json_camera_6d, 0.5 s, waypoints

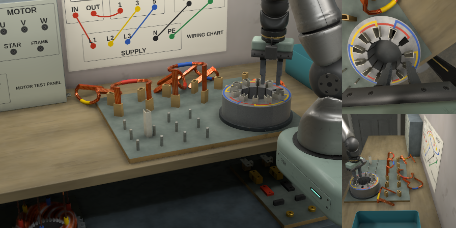R 283 -96 1618, 2 91 42, 97 9 -24, 31. Base. Camera 1532, -2 -91 -42
{"arm": {"position": [0.283, -0.096, 1.618], "rotation": [0.260, -0.413, 0.873, 0.966, 0.093, -0.243], "gripper": 0.031}, "base": [0.000, 0.000, 0.000]}

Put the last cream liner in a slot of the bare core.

{"arm": {"position": [0.096, -0.070, 1.571], "rotation": [0.632, -0.337, 0.698, 0.775, 0.252, -0.580], "gripper": 0.031}, "base": [0.000, 0.000, 0.000]}
